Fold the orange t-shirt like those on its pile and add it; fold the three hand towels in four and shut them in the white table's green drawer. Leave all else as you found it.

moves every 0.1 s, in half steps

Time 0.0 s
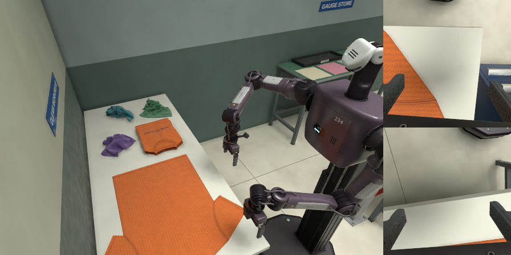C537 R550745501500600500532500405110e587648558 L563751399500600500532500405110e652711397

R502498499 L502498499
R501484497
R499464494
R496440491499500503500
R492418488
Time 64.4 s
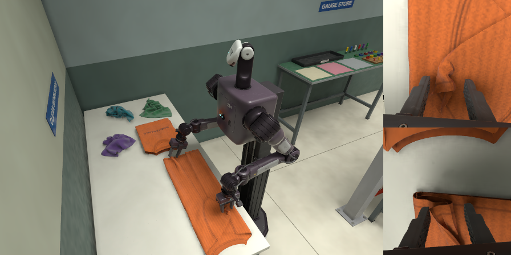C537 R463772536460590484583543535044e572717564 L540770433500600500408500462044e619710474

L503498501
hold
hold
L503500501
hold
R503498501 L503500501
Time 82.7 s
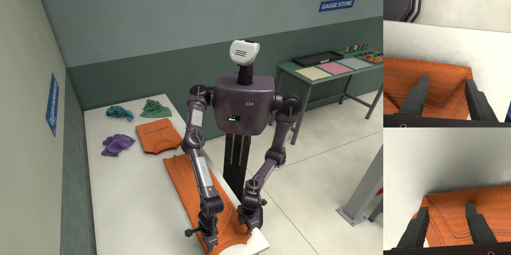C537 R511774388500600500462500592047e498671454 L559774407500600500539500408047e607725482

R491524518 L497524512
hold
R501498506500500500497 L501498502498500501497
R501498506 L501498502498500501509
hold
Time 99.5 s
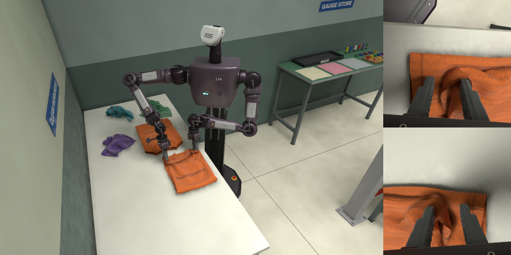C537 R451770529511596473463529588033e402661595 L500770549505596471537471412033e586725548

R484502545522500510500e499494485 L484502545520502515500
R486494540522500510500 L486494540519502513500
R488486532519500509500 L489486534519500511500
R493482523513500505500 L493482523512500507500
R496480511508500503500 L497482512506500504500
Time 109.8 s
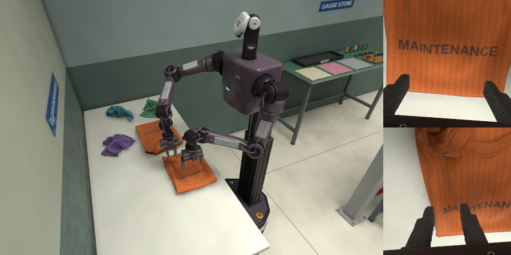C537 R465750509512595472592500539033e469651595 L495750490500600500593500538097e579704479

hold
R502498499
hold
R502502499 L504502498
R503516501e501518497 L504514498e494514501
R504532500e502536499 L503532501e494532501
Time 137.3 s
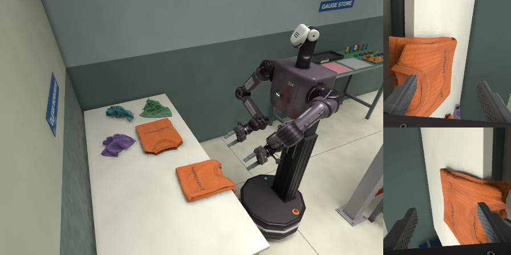C537 R551747541413534464531594514078e589710634 L573748490414534463468406487078e604664453

B489503498
hold
hold
hold
hold
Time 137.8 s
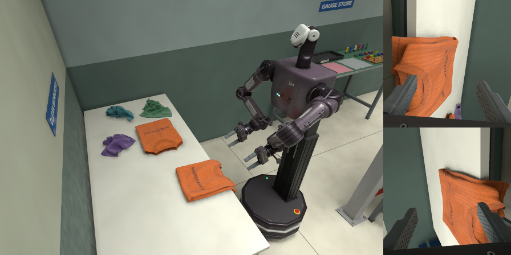C537 R551748541413534464532594513078e592710635 L573749491414535463468406487078e606664454

hold
hold
hold
hold
hold
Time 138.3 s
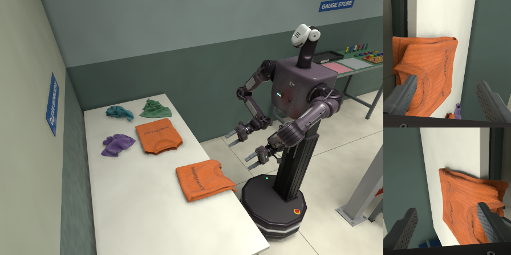C537 R552747541413534464532594514078e592710635 L574748491414535463468406487078e606664454

R502502499 L503502501
R503518496499500503500e513506499 L499518503499500503500
R502540495498500505500e530514497 L495538504498500505503e492538526
R498564492497500508500e549524490 L491562504497502508500e491560542
R497584488494500511504e563532479 L487582506496502511504e493576556
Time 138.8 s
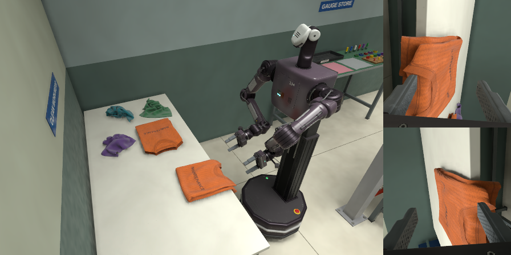C537 R551756540412531464528595512078e598714633 L572757491412531463472405488078e605672459

R499592487494500511500e566534467 L486590509494500511500e502588565
R499590489496500511500e552530456 L488586508496500511505e514590567
R500574491497500508500e530522455 L492570506497502508500e517574560
R501552493498500505500e513514463 L495550504498500505500e517554550
R502526495 L496524502499500503500e509528529
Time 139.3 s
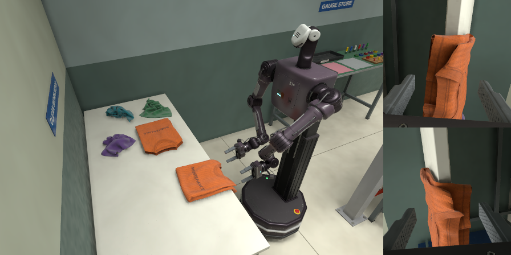C537 R551778537410521463519598508082e610721623 L569778493410521463481402492083e608693476

L500506500
R502500499500500500500
hold
R501498502
hold
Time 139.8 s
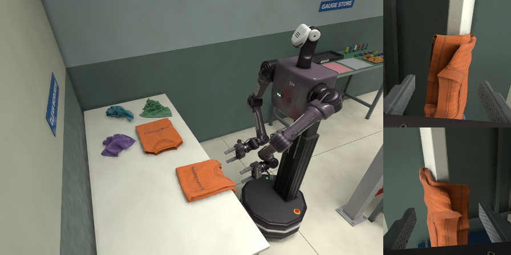C537 R550779537410521463519598508082e610721622 L569779493410521463481402492083e608694477

hold
Le509514505
hold
Le513518505
hold
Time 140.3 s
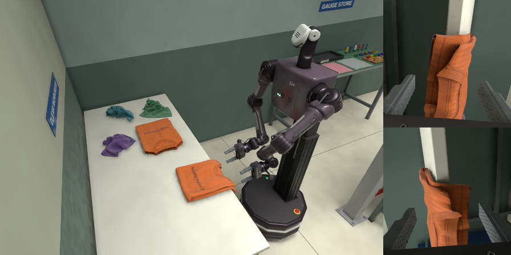C537 R550779537410521463519598508082e610721622 L569779493410521463480402492083e610697478

hold
R502498499
hold
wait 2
B494501500
B481503499
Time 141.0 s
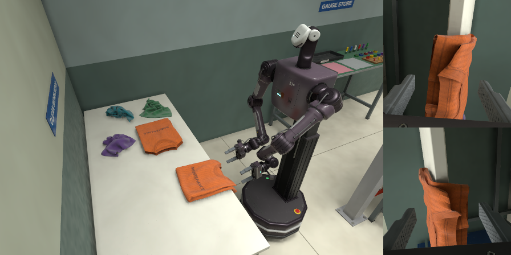C537 R551779537410521463519598508082e611721622 L569779493410521463480402492083e612697478

B466506499
B455508499
B451509499
B455508499
L496500500500500500500 B466506499
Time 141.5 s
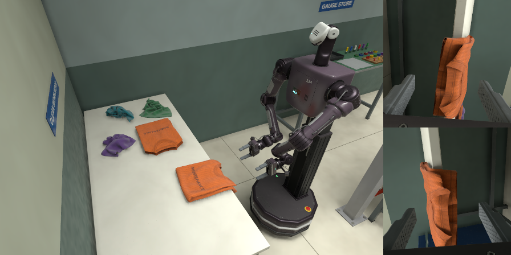C537 R577778543409520463519598508082e634721627 L595778499409521463481402492083e634698483

L490502498 B483503499
hold
hold
hold
hold
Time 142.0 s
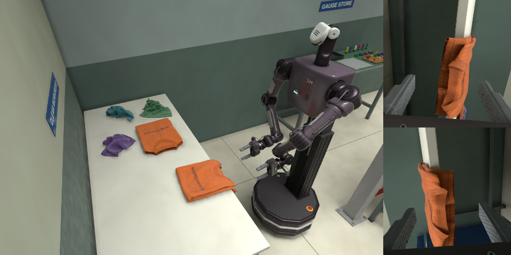C537 R577779543409521463520598508082e638721628 L595779499409521463480402492083e638697484

hold
hold
hold
hold
hold
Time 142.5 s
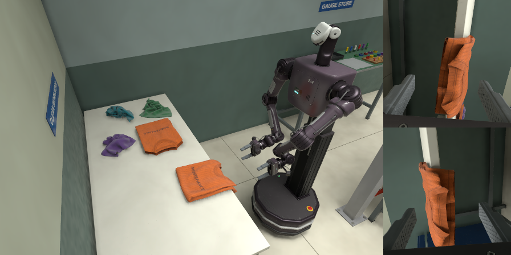C537 R578779544409521463519598508082e638721628 L596779500409521463481402492083e638697484

hold
hold
L505502502499498498500
L508506503500496496500
L512508503501494493500
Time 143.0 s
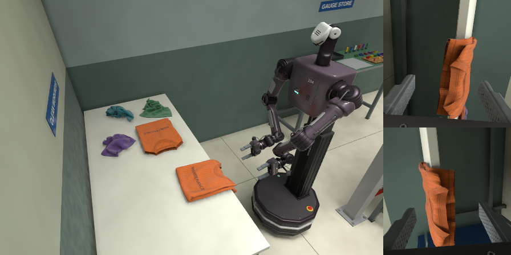C537 R578779544409521463519598508082e638721628 L597780500411523461479403492083e638698484

L518512505499490489500
L521516508499488485500
L523518511500488482500e509506496
L528522513501486479500e510508493
L530524517502484475500e516512492
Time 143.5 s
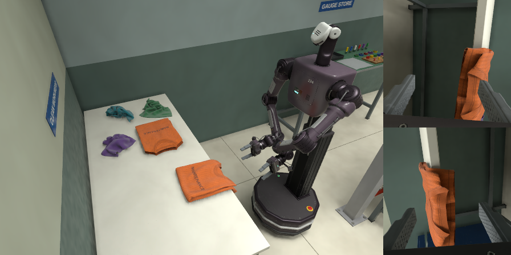C537 R578779544409521463519598508082e638721628 L603785503421537451464408488083e642701482

L532526520502484471500e518514492
L533526522503484470500e522514490
L534526526506486466500e524516489
L531524529509488463500e525516488
L528522531513490461500e528516485
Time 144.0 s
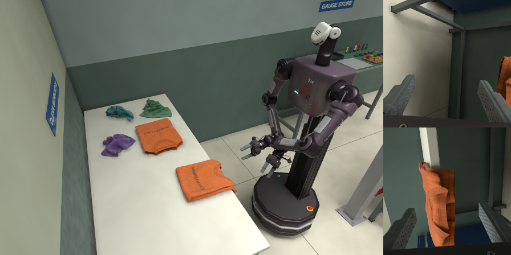C537 R578779544409521463519598508082e638721628 L611792510445562444438425477083e649706480

L524518533515492462500e530516484
L519514531518494463500e534514484
L512510530521496464500e536516483
L502506528524500467500e537514480
L492500526528504471500e539512480
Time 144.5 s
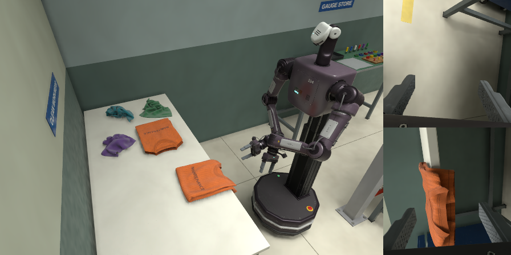C537 R578779544409521463519598508082e638721628 L614795517470584455420453464083e659710476

L483496519530508475500e541510479
L475492516533514480500e542510482
L467488520535520486500e542512487
L462486527537524494500e543512493
L458486533538524502500e542512500
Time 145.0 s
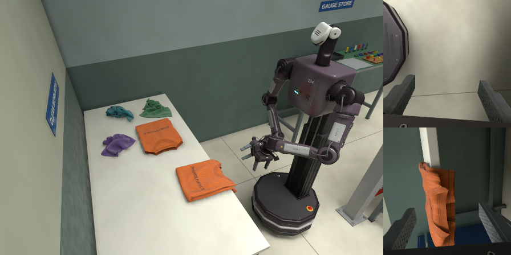C537 R578778544409521463519598508082e638721628 L605793524482598492408480467083e671714472

L454484544542524509500e541514507
L448482553542524520500e544516513
L439478559542518533500e549518519
L433472556540510543500e553520524
L430464539533500551500e556518529
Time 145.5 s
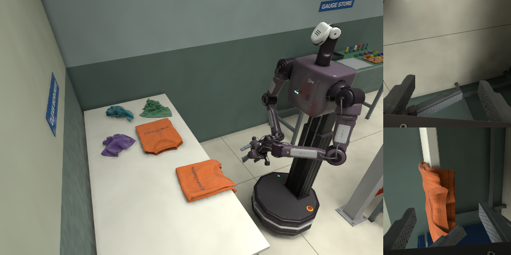C537 R578779544409521463519598508082e638721628 L588787538459585532410466473083e684719477

L432460514524492555500e556514529
L440460490513484556500e556510529
L452460469503480554500e553508528
L465460450494476549500e550506527
L481464436488474545500e548504526
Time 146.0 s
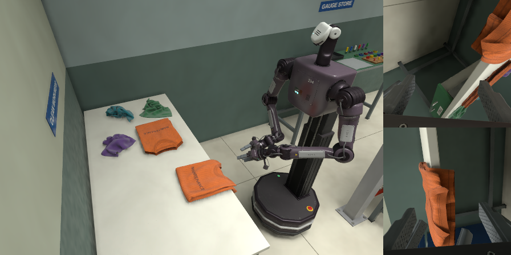C537 R578779544409521463519598508082e638721628 L575777531422556528437434459083e698721484

L494466426482472542500e546502527
L506468420478470537500e541500527
L517470419472470531500e538498524
L528472423470472525500e535496523
L534474427471474523500e531496523
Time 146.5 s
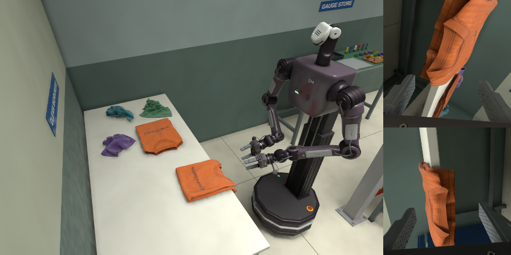C537 R578779544409521463519598508082e638721628 L577769509405530495473410466083e710721490

L538476431471474518500
L540478439471476514500
L540478448472478511500
L537482456475482507500
L532484465480484505500
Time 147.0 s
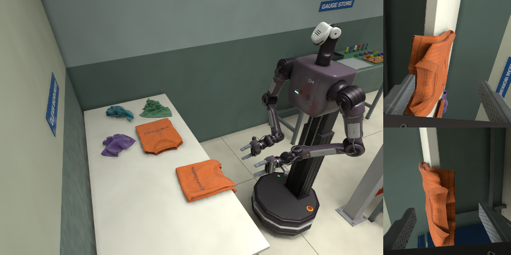C537 R578779544409521463519598508082e638721628 L587763492406514470489401488083e716719493

L528488471485488505500e514498516
L520490482488492503500
L513494490494494501500
hold
hold
hold
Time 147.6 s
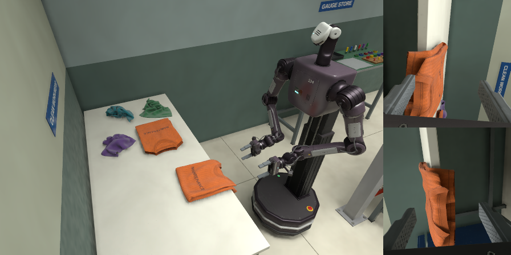C537 R578778544409521463519598508082e638721628 L591761487408509462492400496083e719719496

hold
hold
L501498502
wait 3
R503504501 L501504502
R503514501e500516500 L503514501e497516499
R500526500e498530501 L503526501e499530498
R500538500e500540500 L502538499e500540500
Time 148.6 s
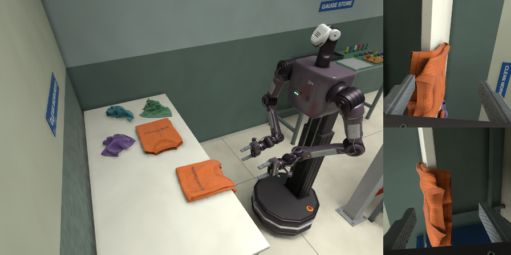C537 R578782544409521463519598508082e638724628 L591765488408509462492400496083e719722496

R501546502e502542495 L500548500e496542502
R503550501e502542495 L501550502e495542503
R502544499e501540497 L501542502e498540501
R502538499e500540500 L503538501e500540500
R501538502e500540500 L503538501e500540500
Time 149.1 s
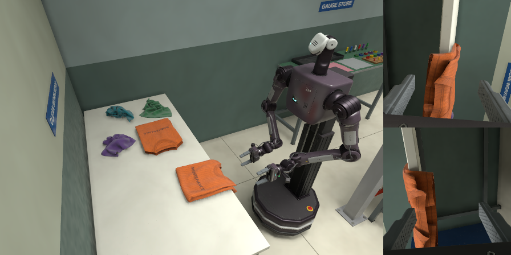C537 R578795543409521463519598508082e639736627 L591777488408509462492400496083e718734496

R501536502e499540503 L503536501e500540500
R501536502e498540501 L503536501e500540500
R503538501e500540500 L502538499e500540500
R502538499e500540500 L500538500e498540501
R502538499e500540500 L501538502e498540501
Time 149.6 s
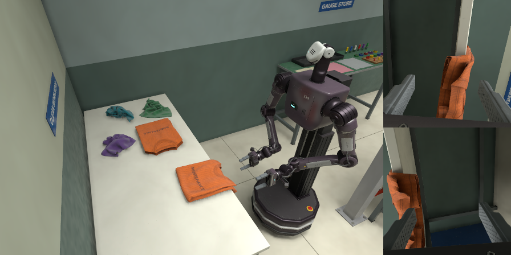C537 R578806544409521463519598508082e639747627 L591788487408509462492400496083e718745496

R500538500e498540501 L501538502e500540500
R501538502e498540501 L503538501e500542500
R501538502e498540501 L502538499e500542500
R500536500e499540503 L500536500e499540498
R502528499e496538506 L501528502e503540496
